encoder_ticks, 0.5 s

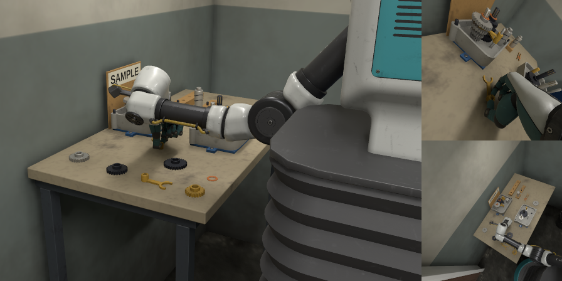R joints 33 -4 60 -41 -88 83, 551 -294 803, -1 0 -100, 15 -99 0, 3, tips 18 33 106, 18 59 108, 7 44 66, -9 40 59, -21 40 53. Torso joints 359. Base. Camera 3 692 1261, 36 -86 -36, -92 -40 4
2425,1997,2733,1584,1052,2998,3,18,33,106,18,59,108,7,44,66,-9,40,59,-21,40,53,359,0,0,2048

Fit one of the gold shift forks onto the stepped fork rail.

2429,1995,2771,1583,1019,2971,0,20,51,97,22,40,95,7,45,63,-10,41,57,-21,41,51,359,0,0,2048
